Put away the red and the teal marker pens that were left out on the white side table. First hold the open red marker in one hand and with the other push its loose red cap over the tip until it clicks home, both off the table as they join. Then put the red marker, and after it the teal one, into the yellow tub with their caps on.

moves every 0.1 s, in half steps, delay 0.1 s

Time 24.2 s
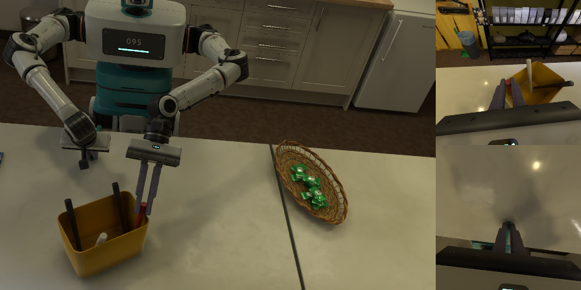C539 R443736504498585553400500496010e394660522 L490700419492563422401484497015e543655530

hold
R498504502500500500507 L500500500500498500512
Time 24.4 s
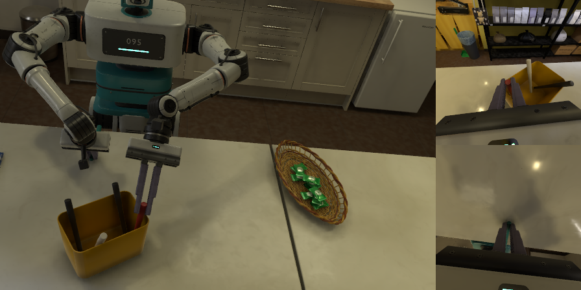C539 R443736504498585553400500496010e394660522 L490700419492563422401484497015e543655530

hold
hold
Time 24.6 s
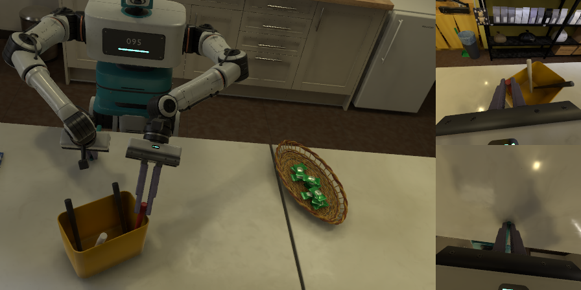C539 R443736504498585553400500496010e394660522 L490700419493563422401484496015e543655530

hold
R498496500 L499496504
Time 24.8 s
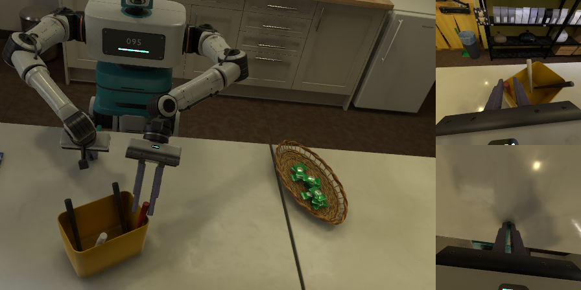C539 R443736504498585553400500496011e394660522 L490700419493563422401484496027e543655530

R498482500496500499500 L500492510
R501460496490498496500 L505480523500500500537
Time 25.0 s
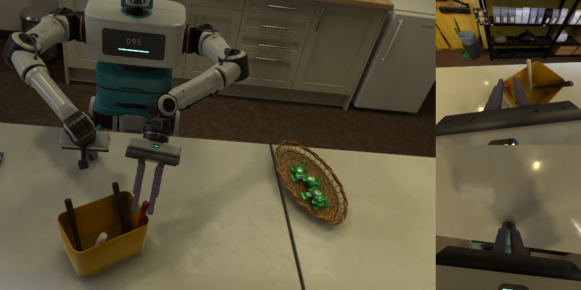C539 R442735504498585552400500496011e394660522 L490700420493563422401484496027e543655530

R504440490483496493500 L512468540
R505434479477494492500e479444519 L527466545
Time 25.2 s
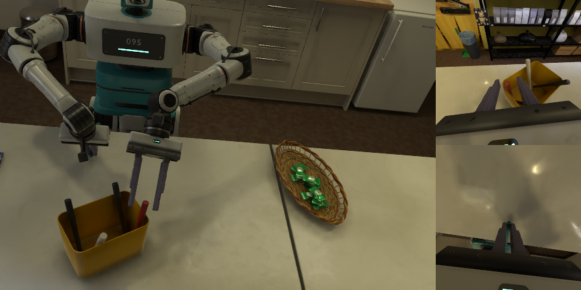C539 R443730503499588548400502495011e392657523 L491697423493563422401484496059e545654531

R507442467471494491500e481446521 L548472540
R508450459469494491500e479456521 L570480531
